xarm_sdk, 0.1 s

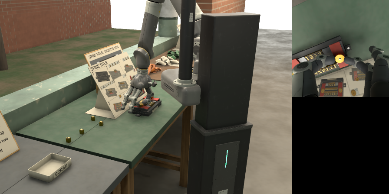R 364 200 848, -3 8 -100, -38 92 8, 23, tips 0 -26 158, 30 94 176, 0 20 159, -30 96 176. Base. Camera -1080 676 1462, 88 -31 -35, -33 -94 0
arm.set_servo_cartesian([363.7, 200.1, 848.4, 175.1, -0.1, -157.6])
arm.set_gripper_position(126)
arm.move_thumb(0.0, -26.2, 157.7)
arm.move_index(30.3, 94.5, 176.0)
arm.move_middle(0.0, 19.7, 159.2)
arm.move_ring(-30.3, 95.7, 175.7)
base.move(0.0, 0.0, 0.0)

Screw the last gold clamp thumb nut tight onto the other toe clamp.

arm.set_servo_cartesian([362.6, 199.8, 847.0, 175.3, -0.1, -157.6])
arm.set_gripper_position(177)
arm.move_thumb(0.0, -31.2, 157.7)
arm.move_index(30.3, 103.5, 172.0)
arm.move_middle(0.0, 25.7, 159.2)
arm.move_ring(-30.3, 103.7, 171.7)
base.move(0.1, 0.0, 0.0)
